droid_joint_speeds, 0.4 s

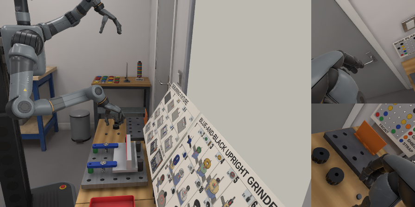R joints -14 30 -24 120 -1 -63 37, 455 -237 887, -1 -1 -100, 100 -5 -1, 52, tips 17 11 124, 27 79 125, 6 79 125, -13 40 67. L joints 101 57 -54 96 -100 99 -121, 512 33 1384, 0 0 -100, -100 0 0, 96, tips 17 13 122, 29 -106 123, 6 -107 125, -18 -107 121. Torso joints 779. Base. Camera 159 -1385 1412, 41 85 -32, 91 -42 4

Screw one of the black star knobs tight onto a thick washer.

[0.27, -0.24, -0.28, -0.31, -0.26, -0.05, 0.19, 0.54, 0.000, 0.018, -0.001, -0.001, -0.009, -0.002, 0.000, -0.006, -0.002, 0.000, 0.002, -0.005, 0.00, -0.01, 0.00, 0.00, 0.00, 0.00, 0.00, 0.00, 0.000, 0.000, 0.000, 0.000, 0.000, 0.000, 0.000, 0.000, 0.000, 0.000, 0.000, 0.000, 0.000, 0.000, 0.000, 0.000]
